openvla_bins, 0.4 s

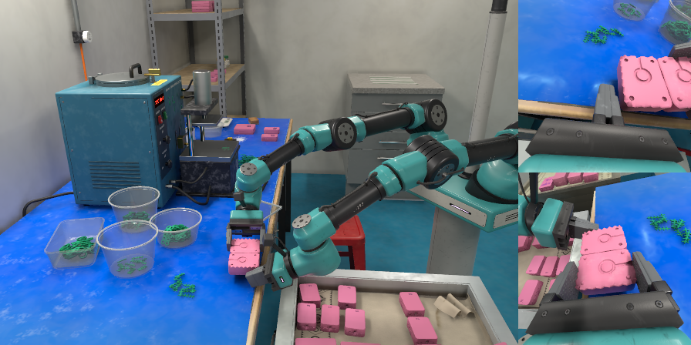R -38 201 1251, -3 73 -68, -100 0 4, 81. L -16 275 1154, -89 38 27, 12 -37 92, 0. Camera 710, -2 -93 -37

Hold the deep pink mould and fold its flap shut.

128 109 120 128 128 128 210 130 120 148 128 128 128 0
